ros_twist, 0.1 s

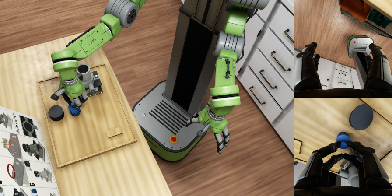R 583 -132 81, 0 1 -100, 8 -100 -1, 10, tips 18 -11 146, 18 15 146, -18 6 143, -18 -5 143. L 365 342 147, 0 0 -100, 0 -100 0, 126, tips 18 74 147, 18 -74 147, -18 -74 147, -18 74 147. Base. Camera 889 462 1114, -42 -33 -84, -68 73 5

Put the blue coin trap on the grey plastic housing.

right_twist: {linear: {x: -0.001, y: -0.002, z: 0.011}, angular: {x: 0.00, y: 0.00, z: 0.00}}
right_gripper: {position: 0.000}
right_thumb: {thumb_x: 0.000, thumb_y: 0.000, thumb_z: 0.000}
right_index: {index_x: 0.000, index_y: 0.000, index_z: 0.000}
right_middle: {middle_x: 0.000, middle_y: 0.000, middle_z: 0.000}
right_ring: {ring_x: 0.000, ring_y: 0.000, ring_z: 0.000}
left_twist: {linear: {x: 0.000, y: 0.000, z: 0.000}, angular: {x: 0.00, y: 0.00, z: 0.00}}
left_gripper: {position: 0.126}
left_thumb: {thumb_x: 0.000, thumb_y: 0.000, thumb_z: 0.000}
left_index: {index_x: 0.000, index_y: 0.000, index_z: 0.000}
left_middle: {middle_x: 0.000, middle_y: 0.000, middle_z: 0.000}
left_ring: {ring_x: 0.000, ring_y: 0.000, ring_z: 0.000}
cmd_vel: {linear: {x: 0.000, y: 0.000}, angular: {z: 0.00}}
